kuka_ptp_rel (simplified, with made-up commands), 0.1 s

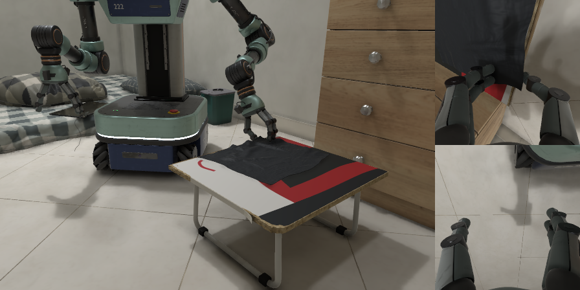R joints -13 0 128 0 -115 -90, 328 -237 299, 0 0 -100, 0 100 0, 126, tips 0 -75 146, 12 74 147, -12 74 147. L joints -34 39 115 4 -69 78, 310 463 214, 26 39 -88, -53 -71 -47, 44, tips 0 31 145, 12 -30 146, -12 -30 147. Torso joints 194. Camera 1352 424 559, -94 -10 -34, -11 99 0

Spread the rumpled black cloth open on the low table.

L: PTP_REL {A1 -0.12, A2 0.14, A3 0.12, A4 0.05, A5 -0.02, A6 0.14}
L: GRIP(42.2)
L: SET_thumb({thumb_x 0.0, thumb_y -2.8, thumb_z 0.2})
L: SET_index({index_x 0.0, index_y 2.3, index_z 0.5})
L: SET_middle({middle_x 0.0, middle_y 2.4, middle_z 0.5})
